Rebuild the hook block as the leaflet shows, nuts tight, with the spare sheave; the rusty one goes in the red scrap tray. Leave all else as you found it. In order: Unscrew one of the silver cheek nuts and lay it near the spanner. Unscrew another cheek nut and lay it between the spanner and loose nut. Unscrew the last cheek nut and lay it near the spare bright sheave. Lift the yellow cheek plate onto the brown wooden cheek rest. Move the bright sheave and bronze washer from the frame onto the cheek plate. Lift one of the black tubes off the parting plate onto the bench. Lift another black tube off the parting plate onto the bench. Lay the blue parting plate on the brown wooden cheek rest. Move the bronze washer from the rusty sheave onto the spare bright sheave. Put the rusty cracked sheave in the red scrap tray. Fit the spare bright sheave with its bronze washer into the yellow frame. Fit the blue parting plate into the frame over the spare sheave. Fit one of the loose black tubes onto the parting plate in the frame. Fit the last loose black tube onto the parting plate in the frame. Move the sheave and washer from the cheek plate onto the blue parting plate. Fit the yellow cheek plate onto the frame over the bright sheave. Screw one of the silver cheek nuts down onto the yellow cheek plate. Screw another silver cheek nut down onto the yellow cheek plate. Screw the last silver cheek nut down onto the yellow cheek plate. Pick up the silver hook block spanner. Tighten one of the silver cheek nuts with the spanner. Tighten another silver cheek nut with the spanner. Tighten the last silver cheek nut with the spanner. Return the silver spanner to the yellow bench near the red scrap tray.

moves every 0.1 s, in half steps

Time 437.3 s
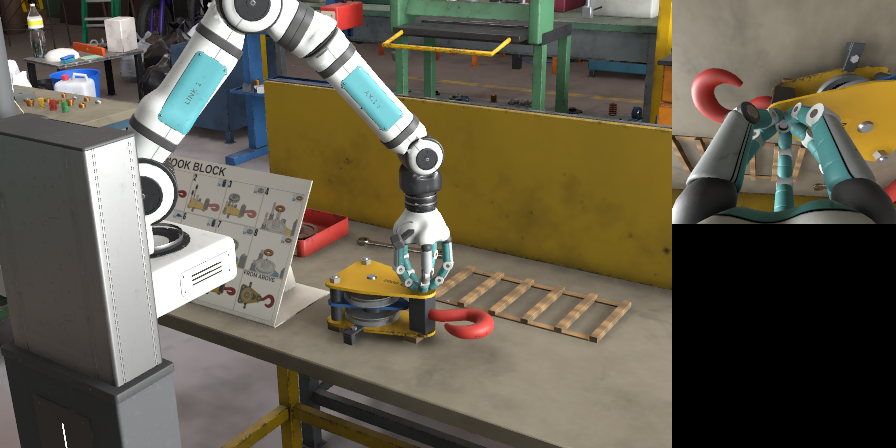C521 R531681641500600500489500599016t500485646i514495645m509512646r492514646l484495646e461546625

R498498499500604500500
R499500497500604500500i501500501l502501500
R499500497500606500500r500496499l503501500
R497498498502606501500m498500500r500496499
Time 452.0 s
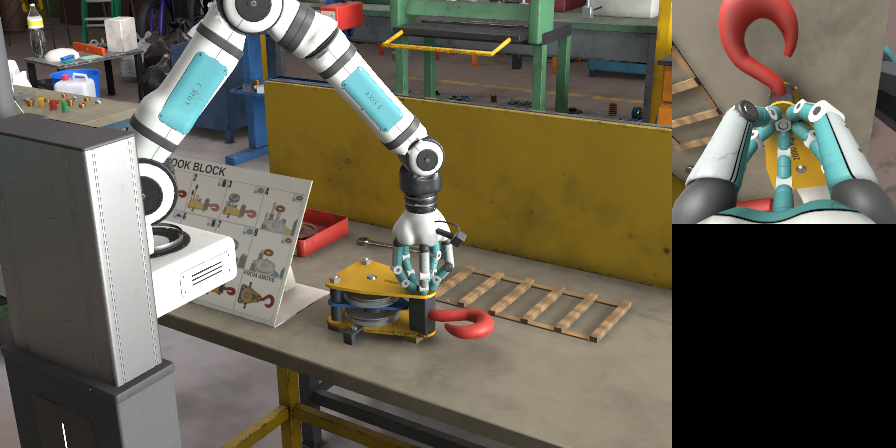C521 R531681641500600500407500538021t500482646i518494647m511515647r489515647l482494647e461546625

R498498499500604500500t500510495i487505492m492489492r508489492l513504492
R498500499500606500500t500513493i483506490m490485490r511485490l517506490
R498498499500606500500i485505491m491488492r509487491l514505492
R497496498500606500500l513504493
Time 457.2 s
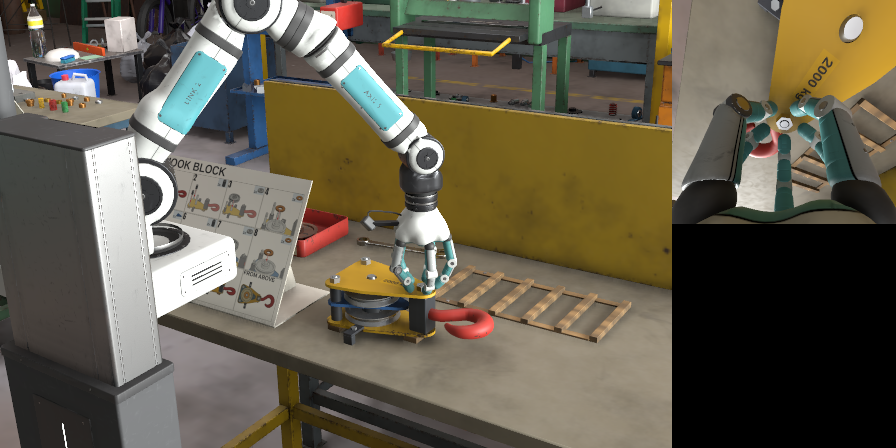C521 R531680641500600500580500560037t500473647i525492646m515521647r485521647l475492646e461546625

R498498499498394499500
R498498499498394499500
R498498499500396500500
R498498499500396500500
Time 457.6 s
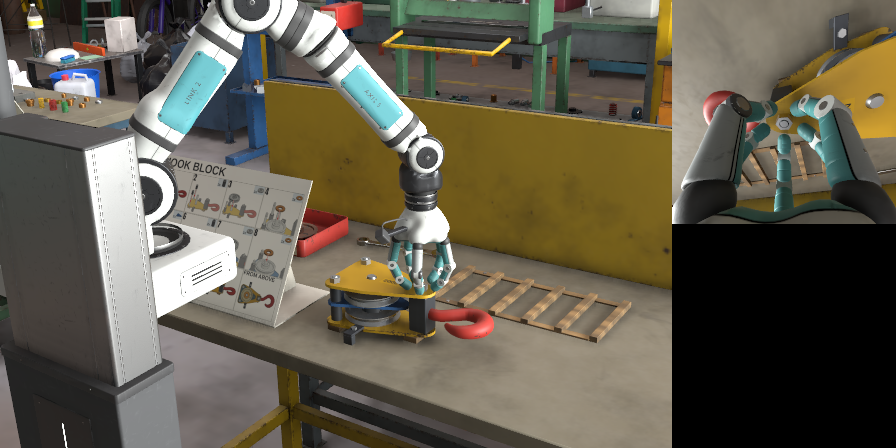C521 R532680641500600500514500599037t500473647i525492646m515521647r485521647l475492646e461546625

R498500499500394500500
R498498499500394500500
R498498499500394500500
R498498499501394498500
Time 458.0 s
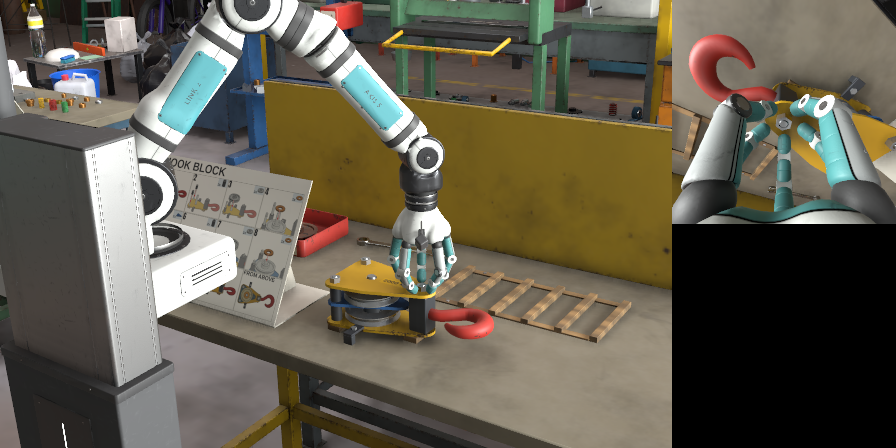C521 R532680641500600500440500580037t500473647i525492646m515521647r485521647l475492646e461546625

R498498499501396498500
R498498499500396500500
R498498499500394500500
R498498499500422500500
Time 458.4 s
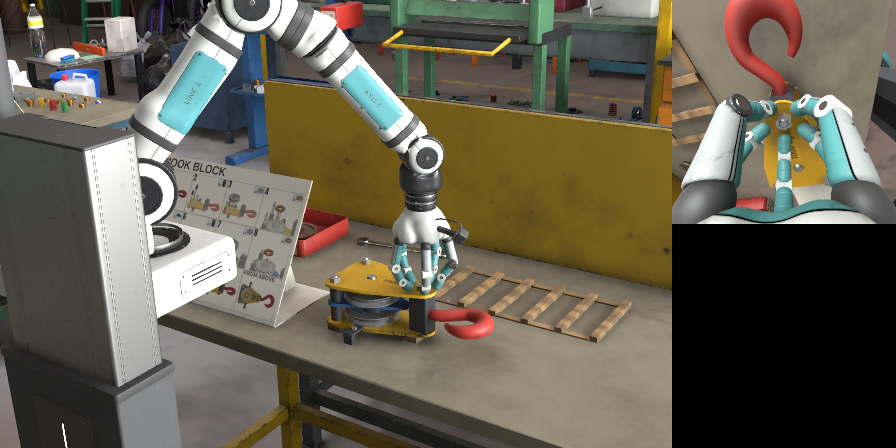C521 R532680641500600500401500514037t500473647i525492646m515521647r485521647l475492646e461546625

R497498498500464500500
hold
hold
hold
R498500499500502500500t500504500i497501500m498497500r502497500l503501500
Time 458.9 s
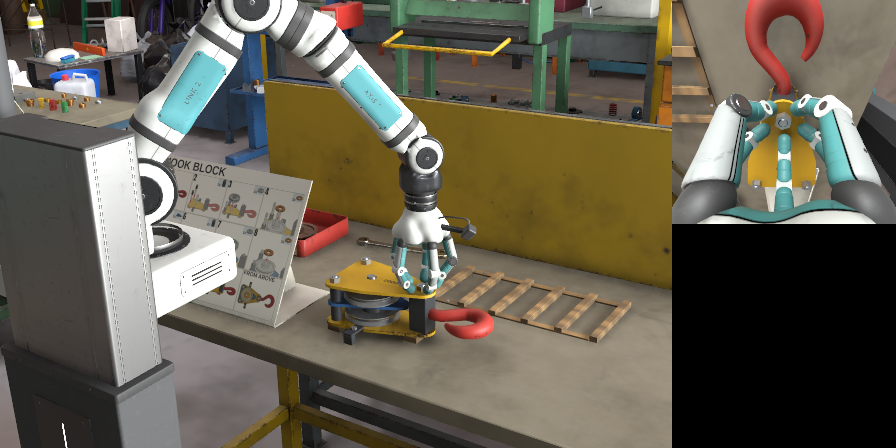C521 R531680641500600500400500498037t500473647i525492646m515521647r485521647l475492646e461546625

R498504499500506500500t500507500i493502500m496494500r504494500l507502500
R498504499500512500500t500506500i491503500m494492500r503496500l510503500
R498502499500522500500t500505500i495502500m497496500r503495500l505501500
R498500499500554500500t500505500i495502500m497496500r503495500l505501500
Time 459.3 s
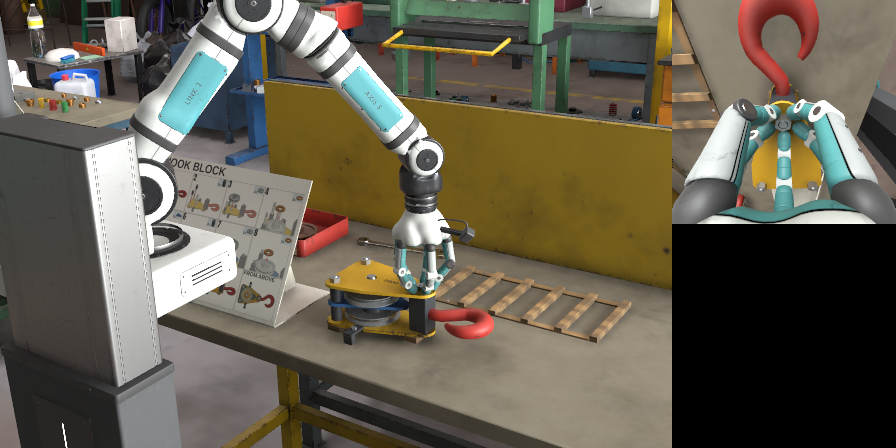C521 R531681641500600500400500505025t500480647i518494647m511516647r488517647l481494647e461546625

R498500499500586500500t500505498i495502497m497495497r504494497l505502497
R498500499500602500500t500509495i488504493m492489493r508489493l513504493
R498500499500606500500t500511493i484506490m490487490r509487490l516505490
R498498499500606500500t500511494m489487490r509487491l516505491
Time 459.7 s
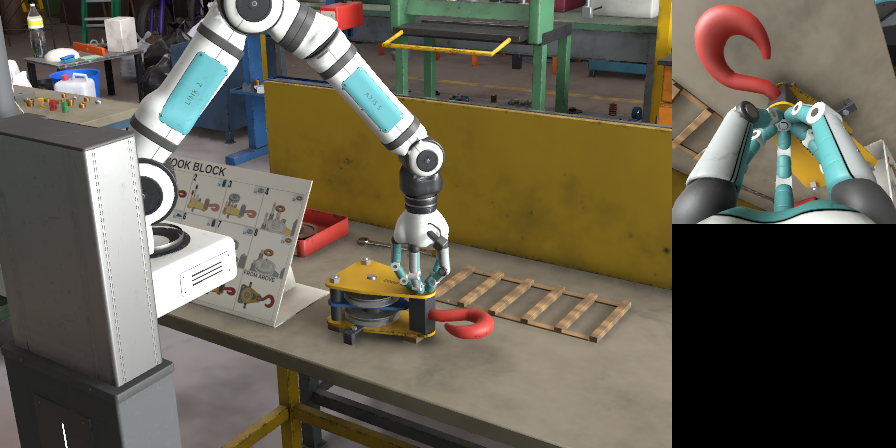C521 R531681641500600500422500563016t500484645i515494645m510513646r491513646l485495646e462546625

R498496499500606500500i485506491r510487491
R498496499500606500500
R498496499500604500500l515504491
R497496498500604500500
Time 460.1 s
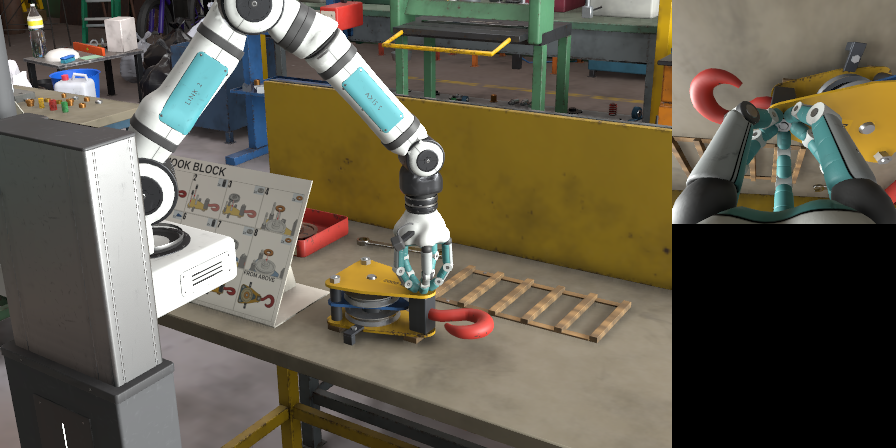C521 R532681642500600500499500600015t500485645i514494645m510512645r491513645l485496645e462546625

R497496498500606500500
R497496498500606500500
R497496498500606500500
R497496498500606500500
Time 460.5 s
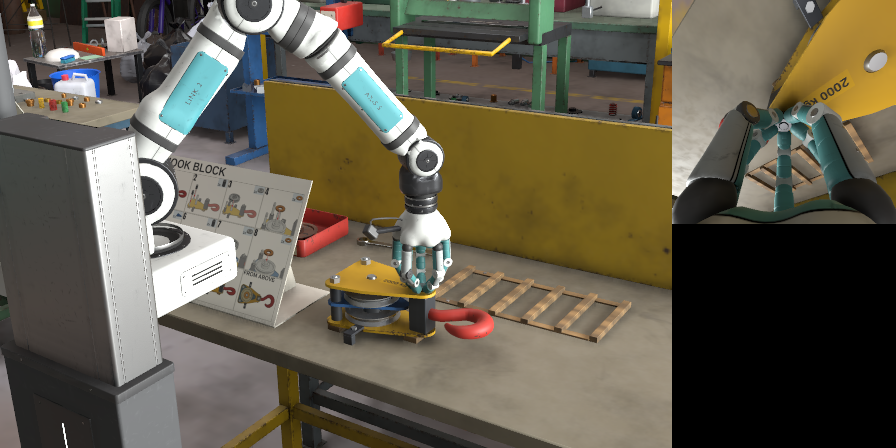C521 R532681642500600500570500571015t500485645i514494645m510512645r491513645l485496645e462546625

R497496498500606500500i486507491l516503491
R497496498500606500500
R497496498502606501500
R497496498502606501500
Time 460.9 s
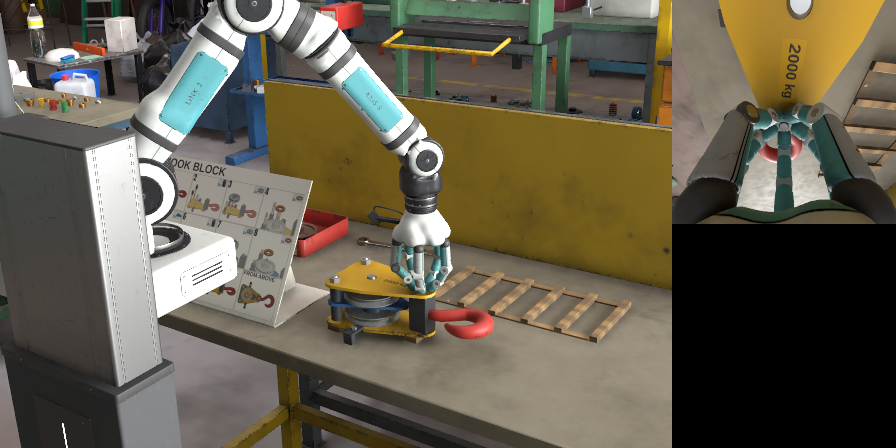C521 R532681642500600500600500501015t500485645i514495645m510512646r491513645l485496645e462546625

R497496498500606500500
R497496498500606500500
R497496498500606500500i485508490m487488490r509487491l515503491
R497496498500606500500
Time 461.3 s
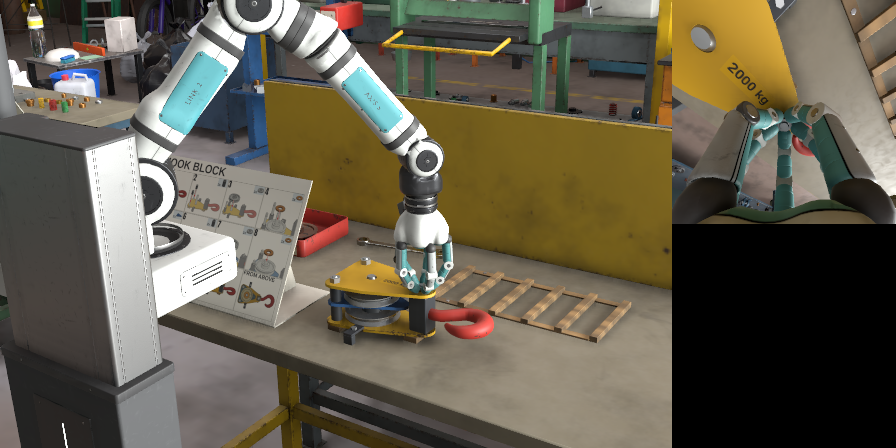C521 R532681641500600500571500430015t500485645i515494645m510512645r491513645l486496645e462546625

R497496498500606500500
R497496498502606501500
R497496498502606501500
R497496498500606500500
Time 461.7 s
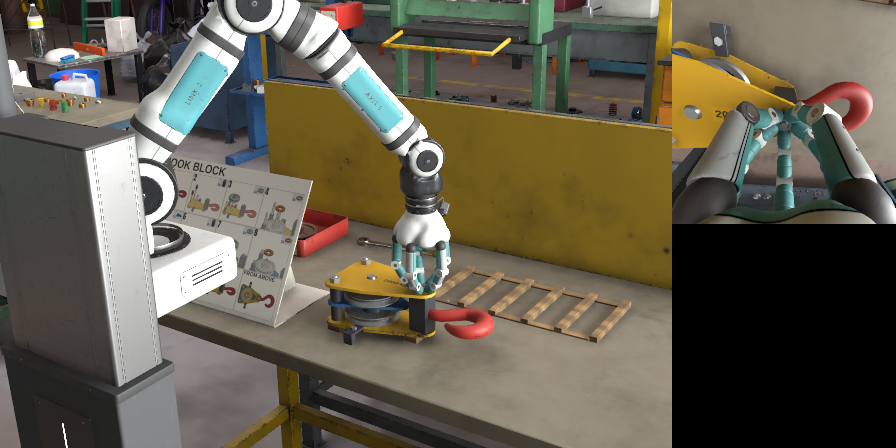C521 R532681641500600500501500400015t500485645i515494645m510512645r491513645l486495645e462546625

R497496498500606500500
R497496498500606500500
R497496498500606500500
R498496499500606500500i486509490l515502491
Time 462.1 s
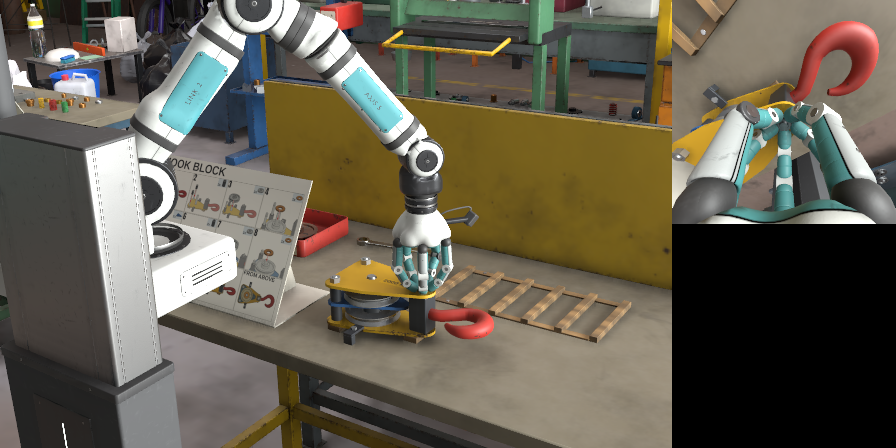C521 R532681641500600500437500422015t500485645i514494645m510512645r491513645l485496645e462546625

R498496499500580500500
R497496498500538500500i487512490m486489490r507486491l516500491
Ri487513490r505486492l515498492
hold
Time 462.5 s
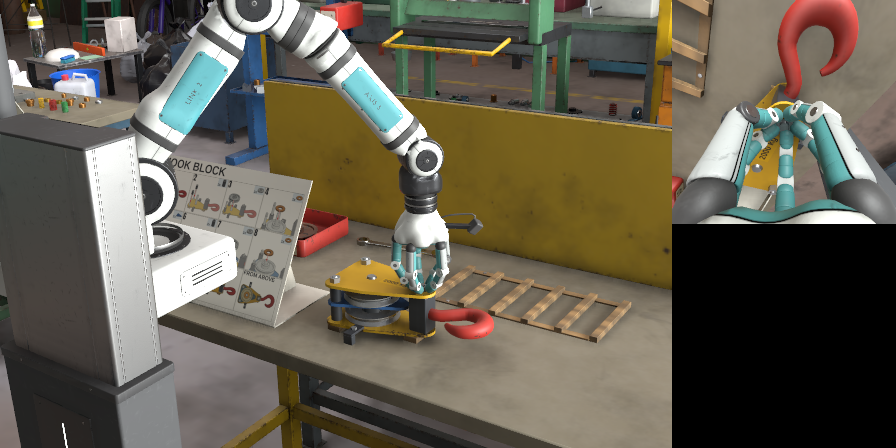C521 R532681642500600500409500458015t500484645i514493645m509512645r494514645l486498645e461546625

R498498499i487514490r504485492l516497492
hold
Ri487515490r503484492l516496492
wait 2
Rt500506497i492506495m493493495r502491496l509499496
R497496498t500501500i499500500m499499500r501499500l501500500
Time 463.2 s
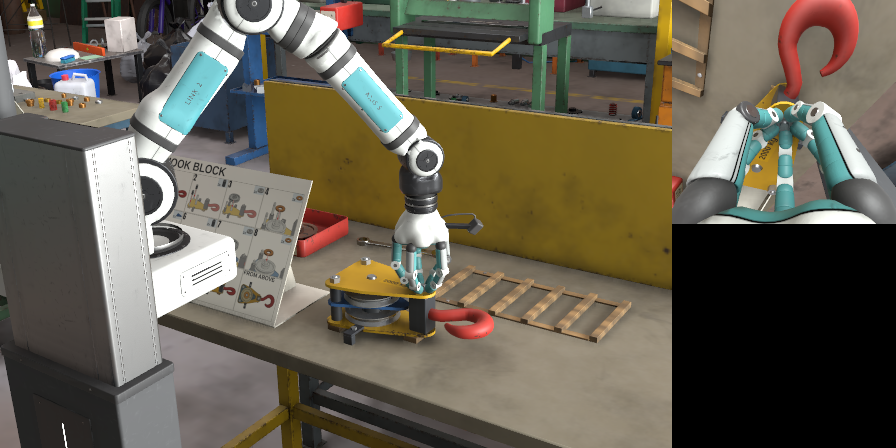C521 R532681642500600500410500457015t500484645i515493646m509513645r493513645l486497645e462546625

Rt500499500i500499500m501500500r500501500l499500500
R498496496i501500500m500501500
Rt500500499m500501499r499501499l499499499
Rt500500499i501501499m500501499
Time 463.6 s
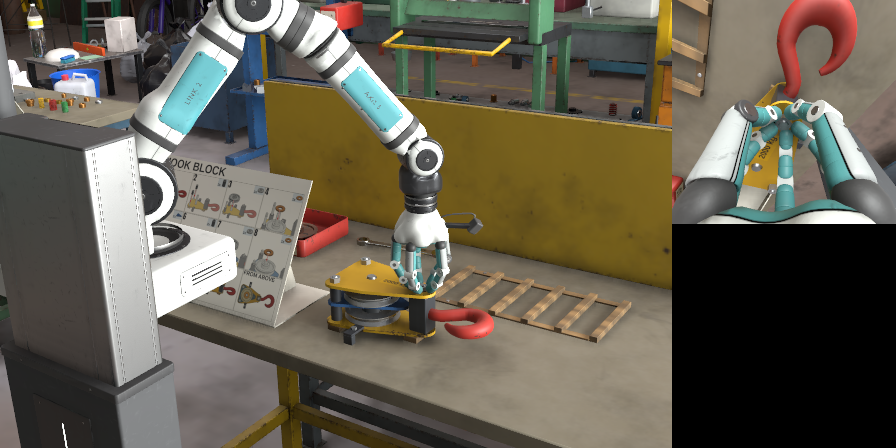C521 R531681641500600500409500458019t500482646i517492646m510514646r492515646l483497646e461546625

Rt500496499i504500499m503504500r497504500l496498499
Rt500492500i508499500m505507501r494506501l491496500
Rt500491500i507499501r494506501l492496501
Rt500495501i505500501r495504501
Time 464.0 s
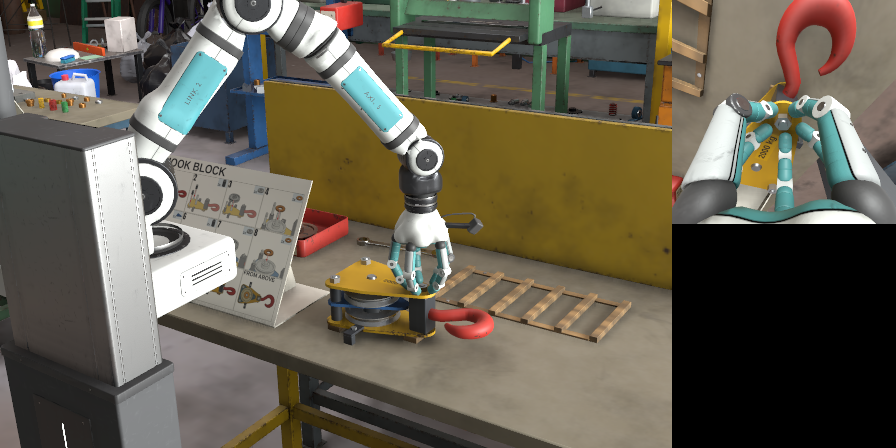C521 R531681641500600500409500458034t500473646i523491646m514520646r487520646l476493646e461546625

Ri503500501
Rm501501500
Rr499500500
R498496499
hold
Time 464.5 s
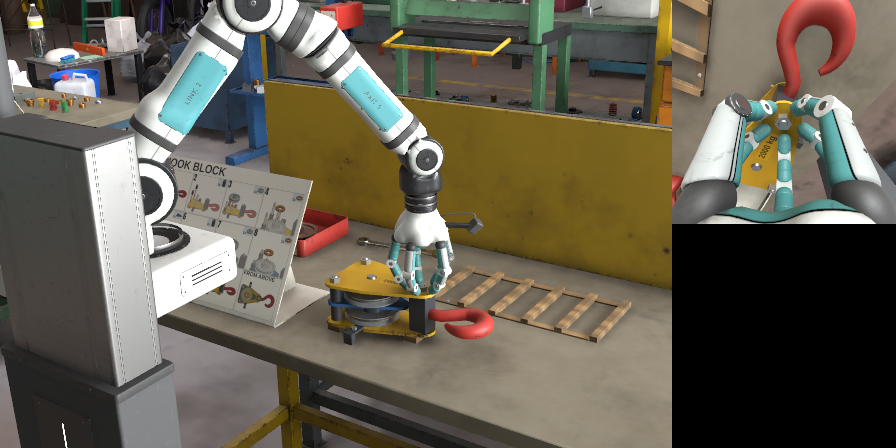C521 R532681641500600500409500458037t500473646i525491647m515521646r485521646l475492646e461546625

R498496499
hold
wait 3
R498482499t500497500i504499500m502503500r497503500l497498500
R498468499t500493500i507498500m504506500r495506500l493497500
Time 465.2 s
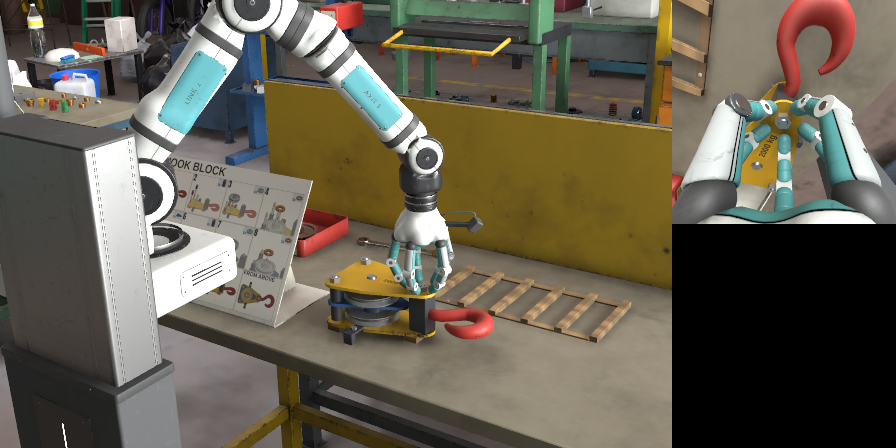C521 R531680641500600500409500458037t500473646i525491647m515521646r485521646l475492646e460545625

R498464499t500490500i510497500m506509500r494508500l490496500
R498470499t500492500i508498500m506508500r495507500
R498480499
hold
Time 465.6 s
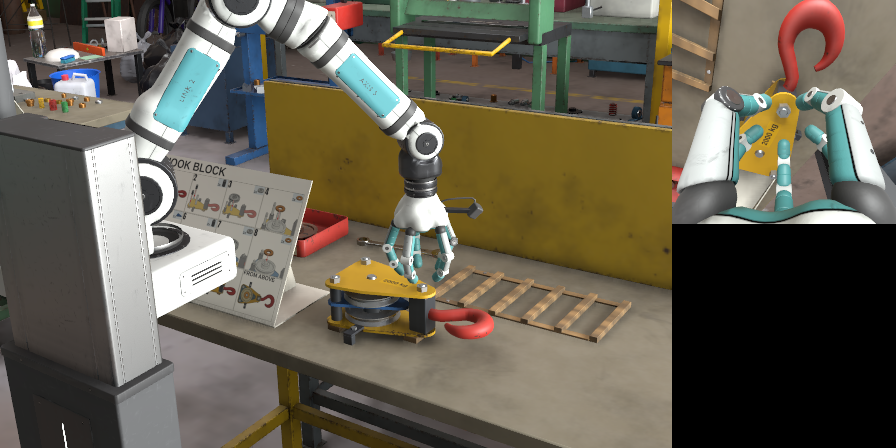C521 R531673641500600500409500458058t500463647i535489647m522530646r478529646l465488646e457543624

hold
hold
Rt500497501i505498501m501502501r498503501l495499502
Rt500485504i518494503m508512504r491513504l480494504
Rt500467504i549484499m519526504r482525504l448483498
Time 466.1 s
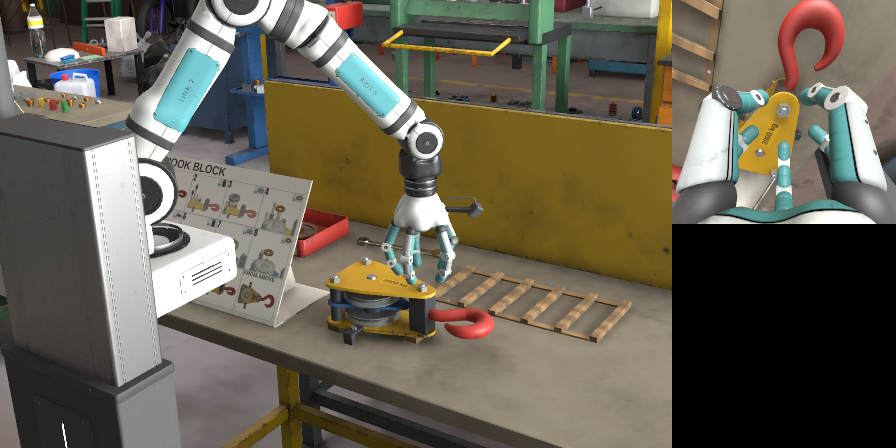C521 R531673641500600500409500458077t500453649i546485649m527537649r473537649l453485650e457543624

Rt500458500i560481491m524532501r475535500l438480488
Rt500465497i553483484m522530497r477531497l450483484
Rt500479496i534489482m514520495l472491486
Rt500489497m507510497l486496491
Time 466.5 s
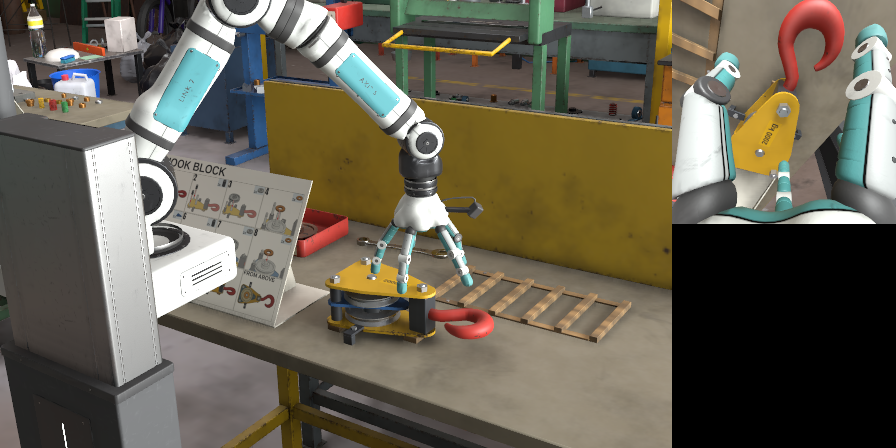C521 R531673641500600500409500458156t500414648i604466637m550569648r449570648l397466637e457543624

Ri509497492r498503498l491497493
Rt500499499l494498494
R497496505500494500500t500509500m498497500r502498499
R498492515500482500500t500513500m496494500r504495500l498499498
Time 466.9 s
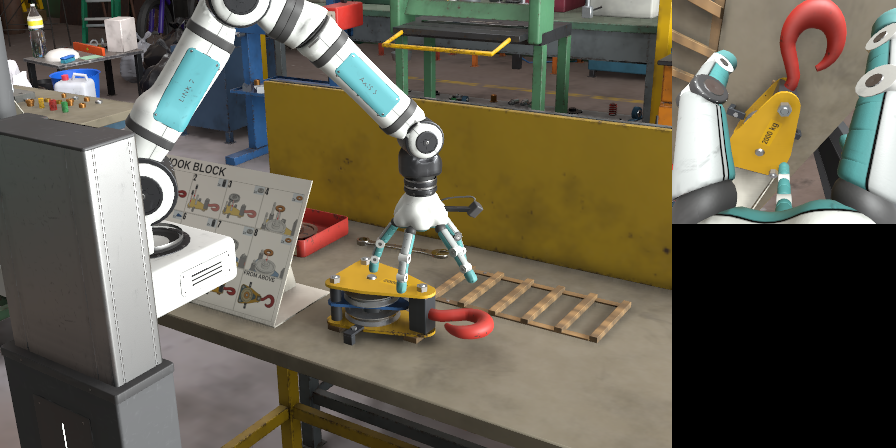C521 R531673642500600500411500455158t500415647i612464629m551571647r448571647l388464630e457543624

R498490534500466500500t500512500m494492500r506492500
R499494553500448500500t500508500m494492500r506492500
R499498567500432500500t500506500m494491500r506491500
R500502577500422500500t500504500m494492500r506491500
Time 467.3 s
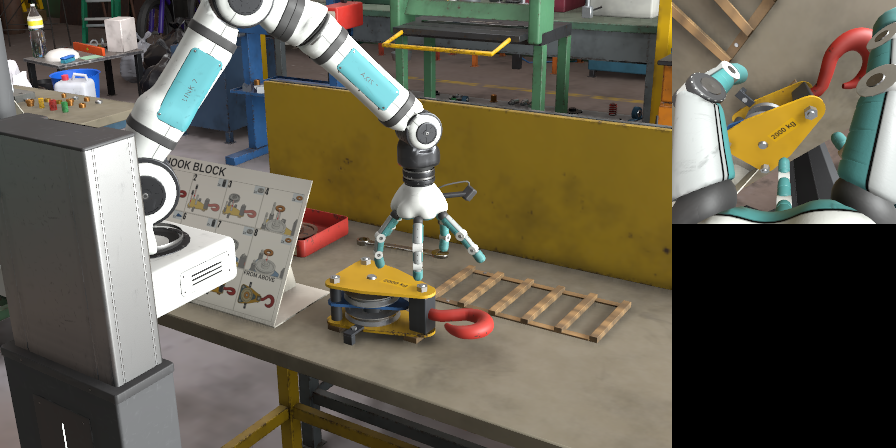C521 R532672654500600499437500422133t500427647i613463629m544560647r456561647l387463629e457544628

R499506583502418501500t500504500m494492500r506491500
R497508582502416501500t500505500m494492500r507491500
R497508582501416498500t500506500m494492500r507491500
R499508583501416498500t500507500m494491500r507491500
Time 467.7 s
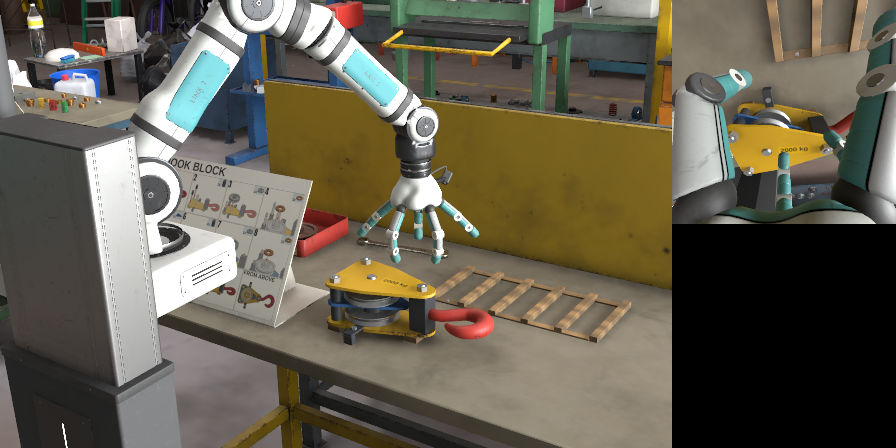C521 R531674673500600499495499400112t500433647i613463629m537551647r464550647l387463629e460547636

R499510583502416501500t500508500m494491500r507491500
R500512582502416501500t500508500m494491500r507491500
R500512582503416499500t500508500m493491500r507490500
R497512582501416498500t500508500m493491500r507490500
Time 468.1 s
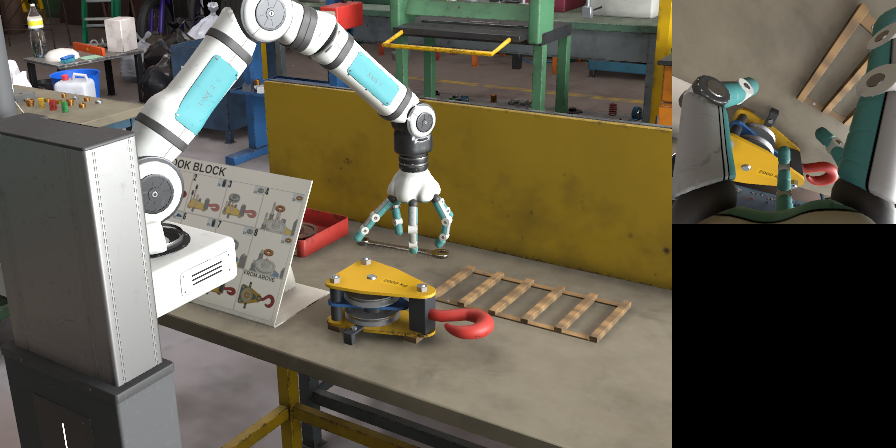C521 R532677691500600500555500417088t500442647i613463629m529541647r472539647l387463629e462553645

R497514582500416500500t500508500m493490500r507490500
R500516582500418500500t500509500m493490500r507490500
R500516582502418501500t500510500m493490500r507490500
R498516581502416501500t500511500m493490500r507490500
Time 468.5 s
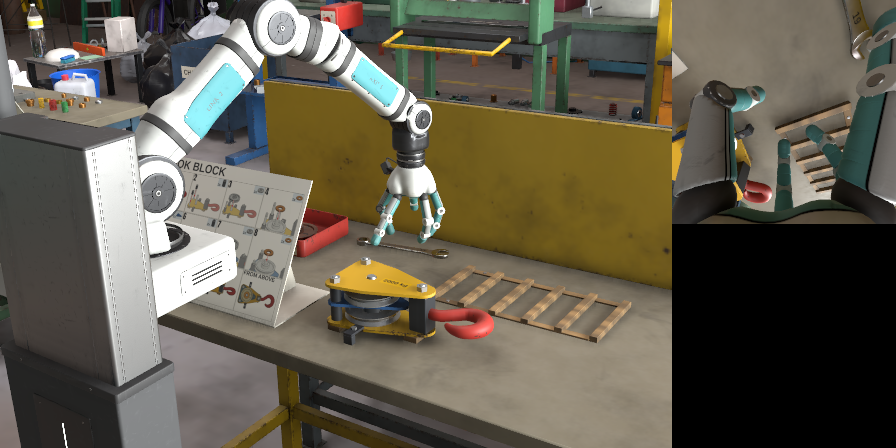C521 R532681709500600499594500465062t500454647i613463629m521529647r480528647l387463629e465561655

R498516581503416499500t500511499m493490499
R500518582501416498500t500511499m496495499r504495499
R500520582501418498500t500511500m496495500r503496500
R500522582502418501500t500511501m498497500
